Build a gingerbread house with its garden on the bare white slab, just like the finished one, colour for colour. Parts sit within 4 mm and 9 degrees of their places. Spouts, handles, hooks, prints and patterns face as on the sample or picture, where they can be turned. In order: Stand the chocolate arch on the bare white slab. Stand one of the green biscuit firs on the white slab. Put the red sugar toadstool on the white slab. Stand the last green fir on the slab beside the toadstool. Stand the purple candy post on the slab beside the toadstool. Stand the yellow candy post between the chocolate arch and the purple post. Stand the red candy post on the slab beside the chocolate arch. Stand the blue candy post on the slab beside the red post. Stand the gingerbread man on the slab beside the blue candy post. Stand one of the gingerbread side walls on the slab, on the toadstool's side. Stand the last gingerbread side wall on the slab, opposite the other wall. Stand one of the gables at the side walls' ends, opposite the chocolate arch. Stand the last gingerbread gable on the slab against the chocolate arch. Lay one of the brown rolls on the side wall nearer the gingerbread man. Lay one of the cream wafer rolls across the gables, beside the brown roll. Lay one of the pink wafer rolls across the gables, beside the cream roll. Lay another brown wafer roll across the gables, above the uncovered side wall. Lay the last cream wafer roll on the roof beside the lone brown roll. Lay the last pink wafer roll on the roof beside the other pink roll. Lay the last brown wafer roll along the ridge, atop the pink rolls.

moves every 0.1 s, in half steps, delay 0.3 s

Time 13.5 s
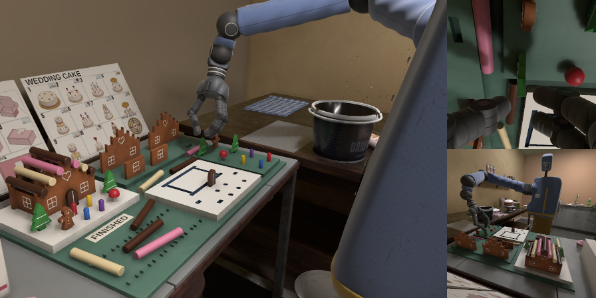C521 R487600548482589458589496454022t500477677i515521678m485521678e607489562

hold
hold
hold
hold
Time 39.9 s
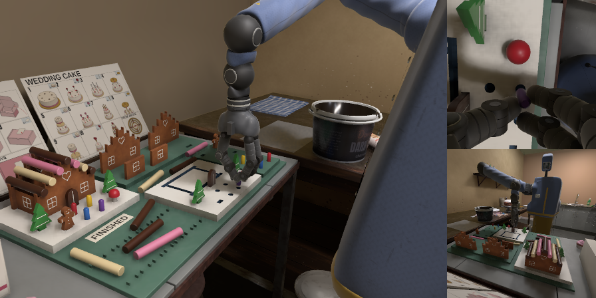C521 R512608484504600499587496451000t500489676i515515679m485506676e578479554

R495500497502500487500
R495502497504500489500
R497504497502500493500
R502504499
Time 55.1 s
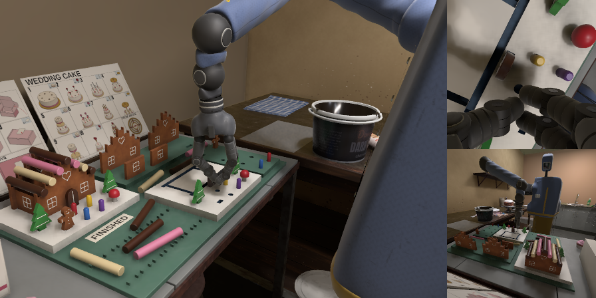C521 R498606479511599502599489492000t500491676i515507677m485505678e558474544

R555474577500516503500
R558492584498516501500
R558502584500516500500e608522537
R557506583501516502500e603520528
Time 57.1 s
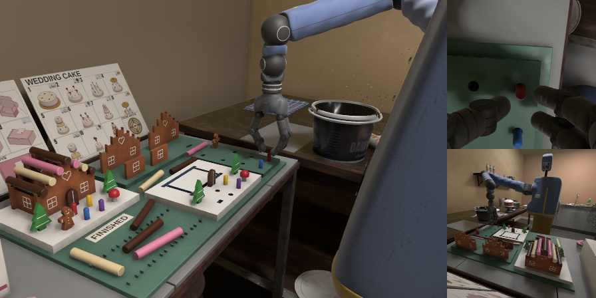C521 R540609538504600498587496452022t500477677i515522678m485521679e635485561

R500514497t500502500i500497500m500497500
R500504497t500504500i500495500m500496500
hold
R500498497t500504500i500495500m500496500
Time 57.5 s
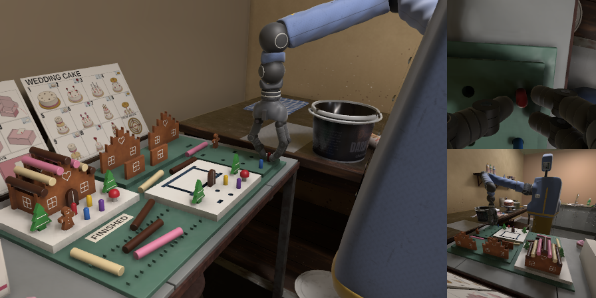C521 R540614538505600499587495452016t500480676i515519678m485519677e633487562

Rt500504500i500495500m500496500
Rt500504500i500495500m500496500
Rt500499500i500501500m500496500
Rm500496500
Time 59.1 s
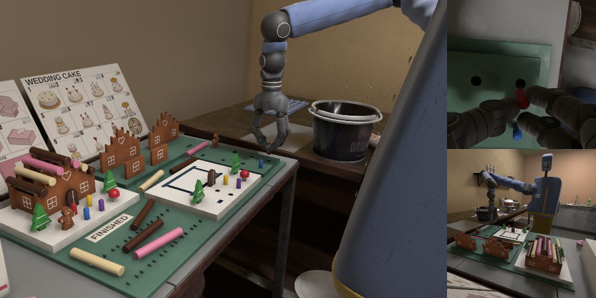C521 R539604536504600499589496454000t500487676i515513678m485506676e634484561

R444482416500484497500e408470491
R444496416500486497500
R443500414500486497500
R443502414499486498500e398488482
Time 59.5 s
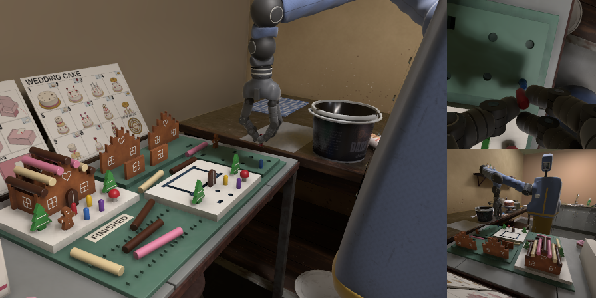C521 R529595523506600500593494464000t500487676i515513678m485505676e621474559

R442502413499484498500
R445502413499484498500
R445504413499486498500e399500470
R444512416499486498500e398502466
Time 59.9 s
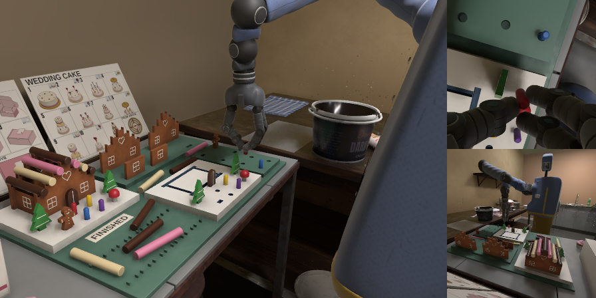C521 R516595505508600501596492474000t500487676i515513678m485505676e598469555

R447524422499486498500e403510467
R460540437500486500500
R474550457500488500500
R486542478
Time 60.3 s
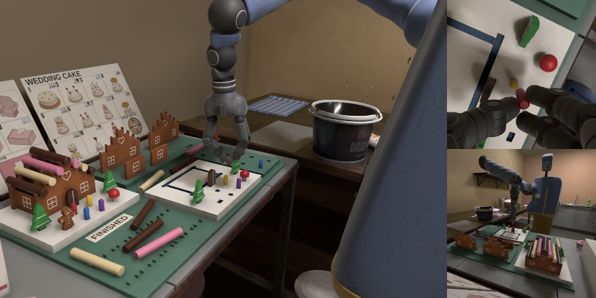C521 R504598486510599502599490486000t500487676i515513678m485505676e573467548

R496528493498498501500
R502512499
hold
hold
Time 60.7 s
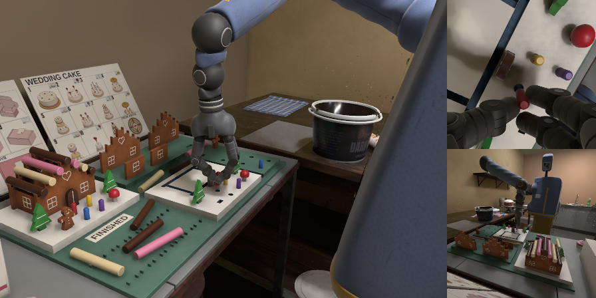C521 R498608479511599503599489492000t500487676i515513678m485505676e558473543

hold
R500504497503500500500
R500508497i500491497
R499508496
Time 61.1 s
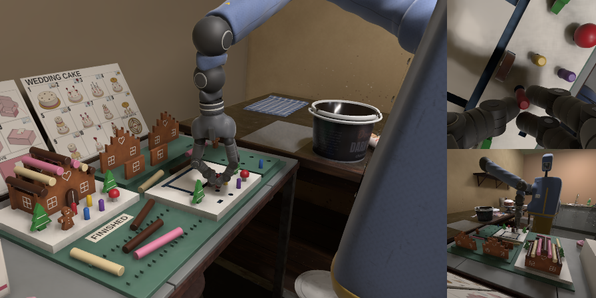C521 R498609479510599503599490493000t500487676i515513678m485505676e558474544

R500508497
R500510497
R500512497
R500510497
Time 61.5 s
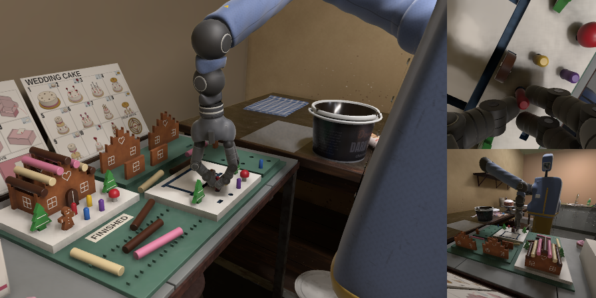C521 R498611479510599504599490493000t500487676i515513678m485505676e556475543

R500506497
R500502497
hold
hold
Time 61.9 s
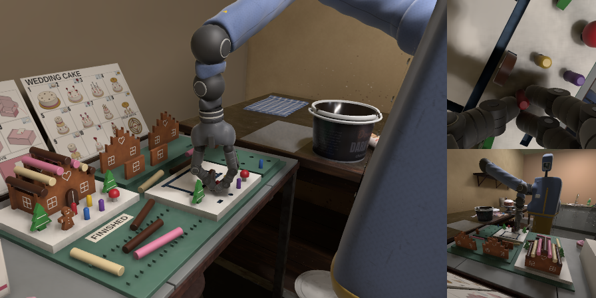C521 R498614479510599504599490493000t500487676i515513678m485505676e556478544

Rt500502499i500495498
R500496497t500501500i500499500
Rt500498500i500502500m500502500
R500494497t500497500i500503500m500503500
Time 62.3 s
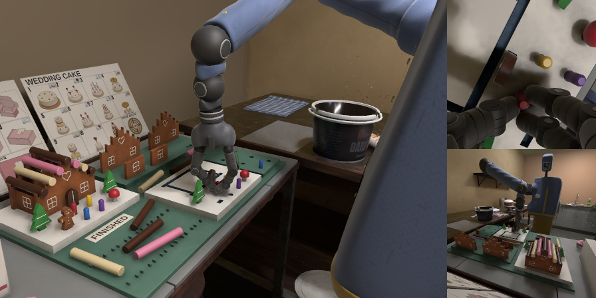C521 R498614479510599504599490493000t500487676i515513678m485505676e555478544

R500486497t500496499i500504499m500505500
R502478499t500495500i500504500m500509501e508486501
R505466503501504502500m500509502e521476503
R510454512500508503500i500502500m500508502e539472509
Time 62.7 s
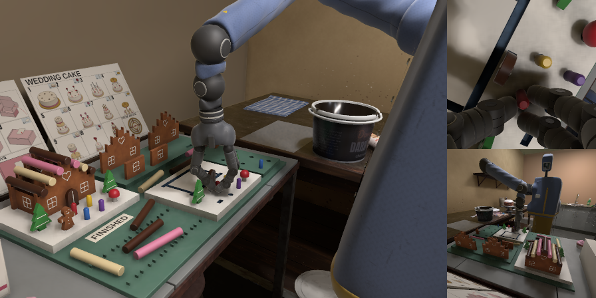C521 R498613479510599504599490493004t500484676i515515678m485507676e555478544

R526448533498512501500t500499501
R541448554498516501500m500503501
R553458568498518501500
R556468573500518503500e612496536
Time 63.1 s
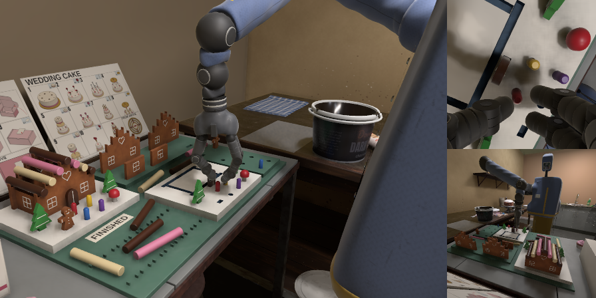C521 R500605481509600503599491489014t500480676i515518678m485516677e560472544

R558476574500518503500m500501500e614500532
R556480573498518501500e613508528
R556486576500518500500e611516526
R556490576501518502500t500497500i500503500m500503500e607520522
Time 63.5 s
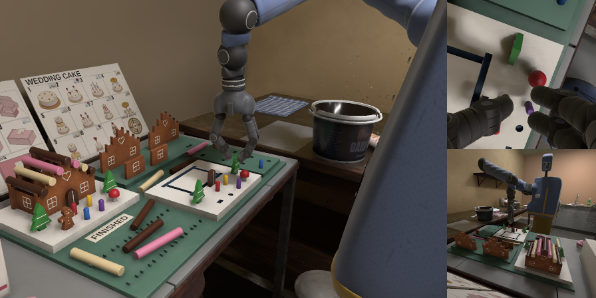C521 R513597499507600501596494474016t500480677i515519678m485518678e590469554

R556508573500518503500e602530518
R551526567500516503500
R537546547500516500500
R519558526500514500500
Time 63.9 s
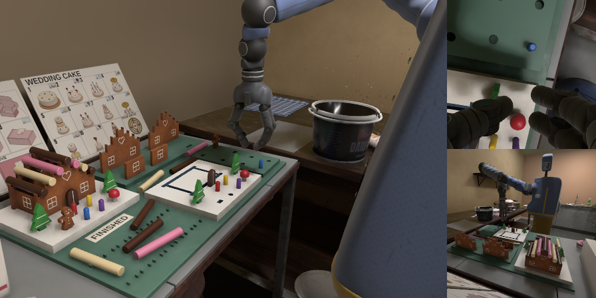C521 R524595514505600499593495462019t500479677i515520678m485520678e608472557

R505548509501508502500
R503528500
R502510496
R502500496
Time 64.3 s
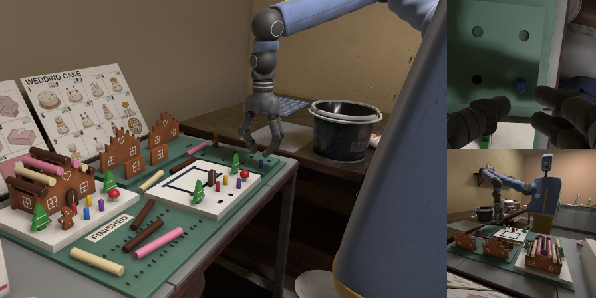C521 R531606523504600497588495453022t500477677i515522678m485521678e621481561

hold
hold
R499510498502502499500t500503500i500497500m500497500e493502501
R499520498t500503499i500498499m500498499e484506500
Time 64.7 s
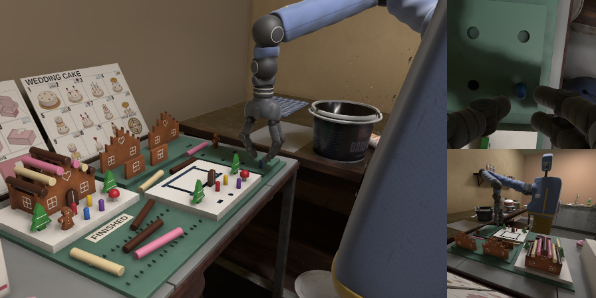C521 R532609523503600498588496452022t500477677i515522678m485521678e621483561

R500524497t500503500i500497500m500498500
R500522497t500503499m500498499
R500514497t500502500i500498500m500498500
R500504497t500504500i500496500m500496500
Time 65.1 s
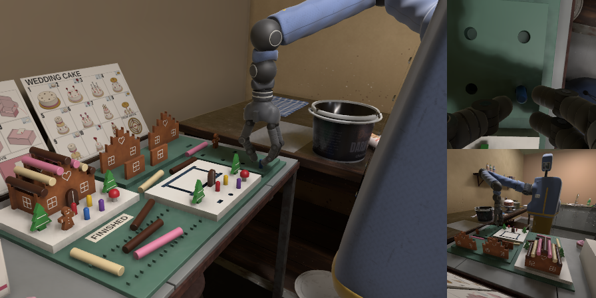C521 R531613523504600498587495451017t500480676i515520678m485519678e619484562

Ri500495500
Rt500504500m500496500
Rt500504500i500495500m500496500
Rt500504500i500495500m500496500
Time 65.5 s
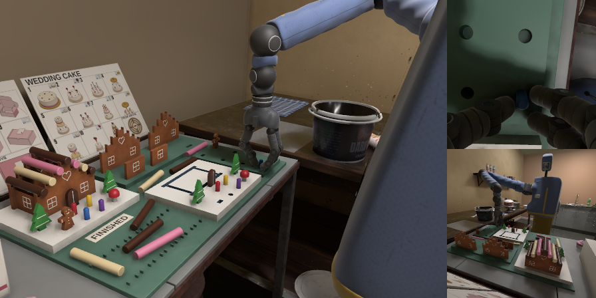C521 R531615523504600498587496451012t500483676i515517678m485517678e619485562

Rt500499500i500501500m500496500
Ri500501500m500496501
Rm500496501
Rm500496500
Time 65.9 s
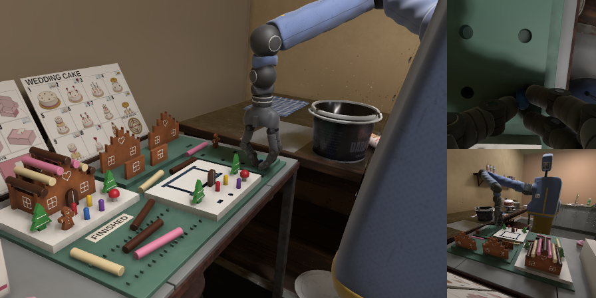C521 R531615523504600498587496451005t500486677i515514679m485512678e619485562

R500496497t500504499i500496499m500499499
R500490497t500507498i500494498m500498498
R500482497t500509497i500492497m500497497
R500470497m500497498
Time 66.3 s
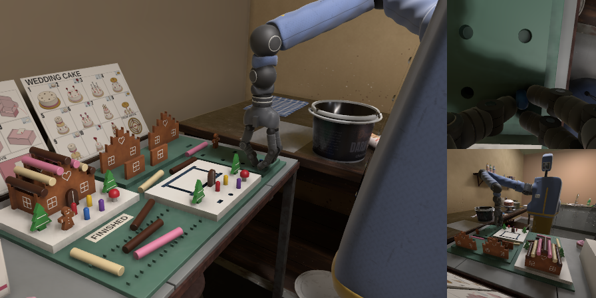C521 R531615523504600498587496451005t500484676i515515678m485508678e619485562

R498460494
R493450482500494497500t500505498i500492497
R484444466500488497500e475462489
R472452440500482497500e446460486
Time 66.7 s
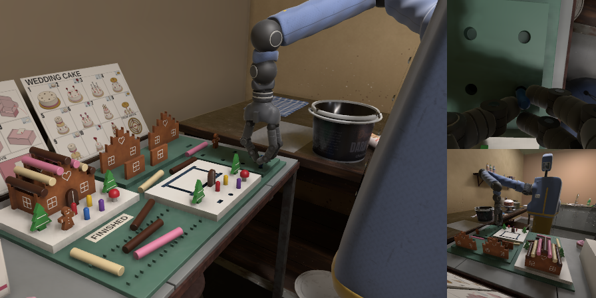C521 R531611523504600498587496451000t500488676i515514678m485505676e620484562

R463468419502480496500e420468486
R456484408500480497500e406476482
R455494407500480497500
R458498407500478497500
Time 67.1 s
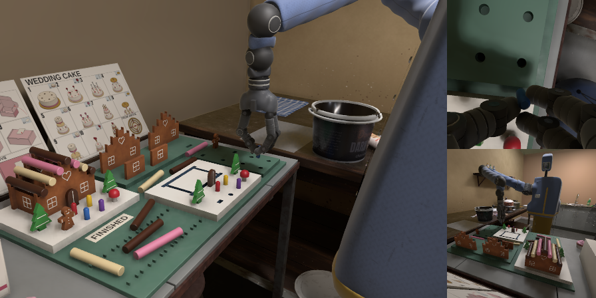C521 R527601514506600499592494461000t500488676i515514678m485505676e614476559

R459500409499480498500e400492472
R456506408497480497500e399494470
R458512410499480498500e399502468
R464524423499482498500e409516470
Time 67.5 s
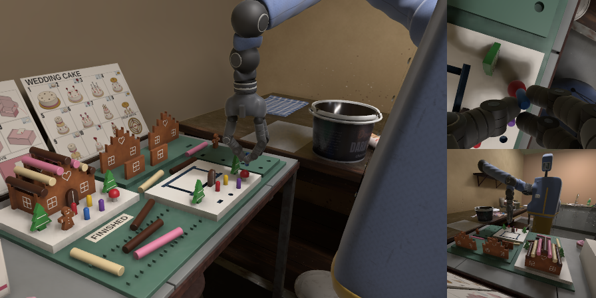C521 R517600494508600501597493476000t500488676i515514678m485505676e590471554

R474532441499484498500e428524477
R487532466500490500500
R498526488500496500500
R500512497
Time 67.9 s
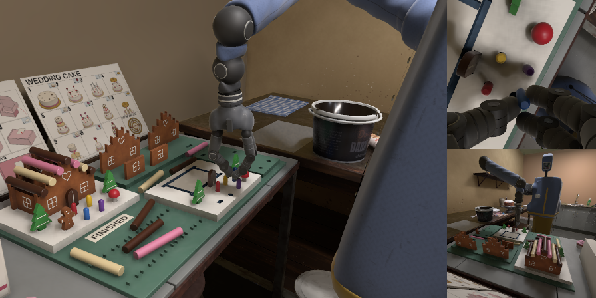C521 R508604476510599502599490490000t500488676i515514678m485505676e567470547

R500502497
hold
hold
R500502497
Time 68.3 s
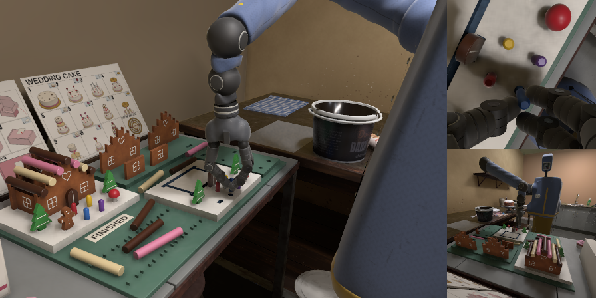C521 R507609474510599503599490493000t500488676i515514678m485505676e560474545

R499506498
R499508498
R500508497501500502500
R500510497
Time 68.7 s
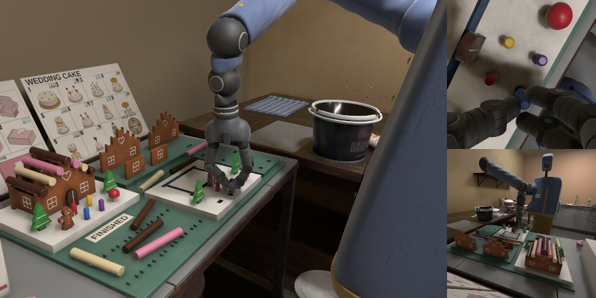C521 R507610474510599503599490493000t500488676i515514678m485505676e560474545

R500512497
R500510497
R500506497
R500502497
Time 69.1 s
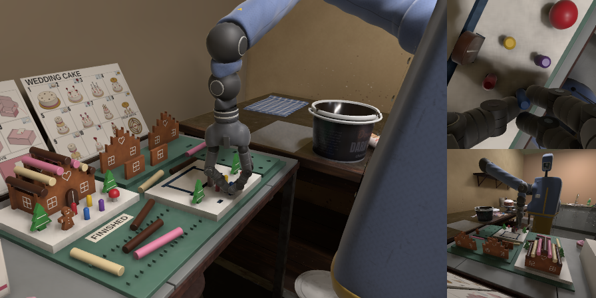C521 R507612474510599503599491493000t500488676i515514678m485505676e559476545

hold
hold
Rt500502499i500496498
R500496497t500501500i500499500
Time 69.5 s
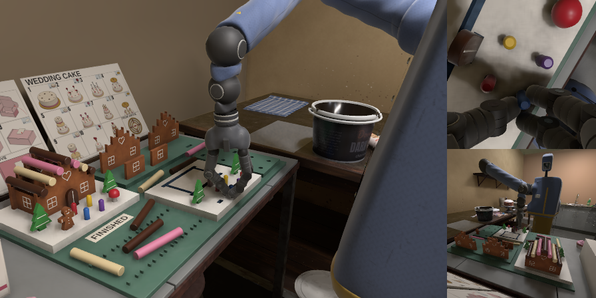C521 R507614474510599503599491493000t500488676i515514678m485505676e558478545

R500494497t500498500i500502500m500502500
R500492497t500497500i500503500m500503500
R500488497t500496499i500504499m500505500
R500478497t500494500i500505500m500509501
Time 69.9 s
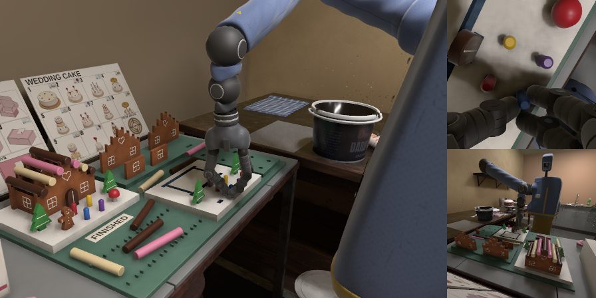C521 R507614474510599503599491493001t500487676i515515679m485505676e558478545

R500460503500504500500i500503500m500509502e523474502
R499446514497506500500t500497501i500501500m500508502e542468509
R495438541494510502500m500505502e573472522
R493440572493512504500t500497501i500502500m500506501
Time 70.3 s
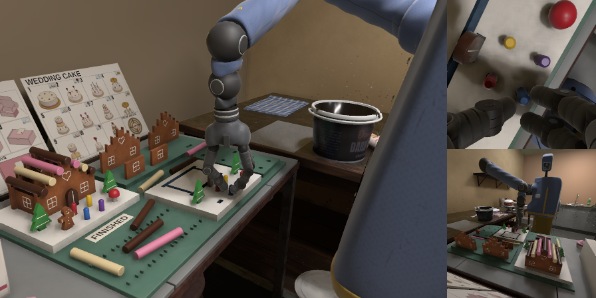C521 R507610474510600503599491493011t500482676i515519678m485511676e559476545

R491458592493514504500
R489478601494514502500
R487492605495512504500e576516527
R487496605495512504500t500499500e570518524
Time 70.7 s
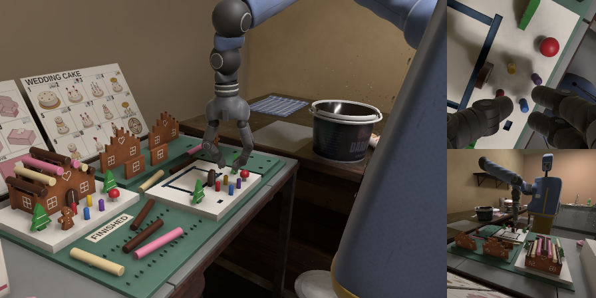C521 R506598486507600498599492485018t500479677i515520678m485519678e574469549

R487498605495514504500e563522522
R488500607495514504500e555522519
R488498607494514505500e546520514
R489498604494514505500
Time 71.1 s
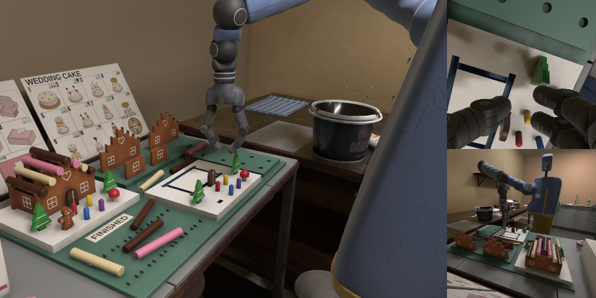C521 R503597509505600492597493476021t500477677i515521678m485521678e591472555

R489498604495514504500
R489500604495514504500
R487502605495514504500
R489504604497512505500e507514505
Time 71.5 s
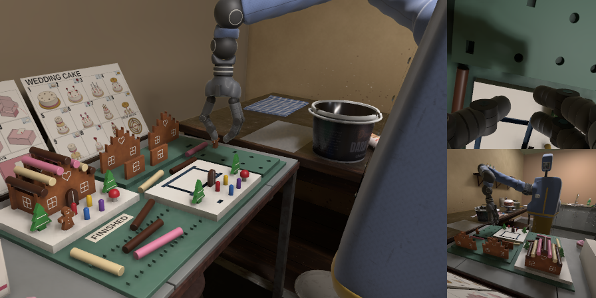C521 R500597536500599485593494465022t500477677i515521678m485521678e603478559

R489508596497512505500
R491512582497512505500
R495520549498508501500
R497522518
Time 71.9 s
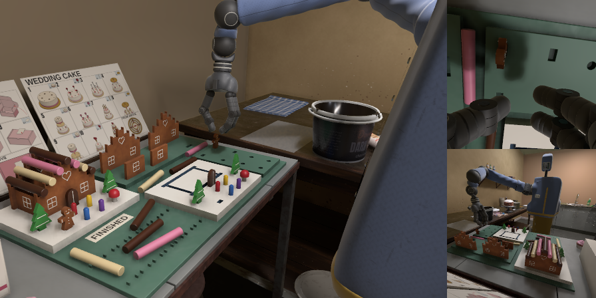C521 R498598557496598481590495457022t500477677i515521678m485521678e606480560

R499514498
R500502497501500502500
hold
hold
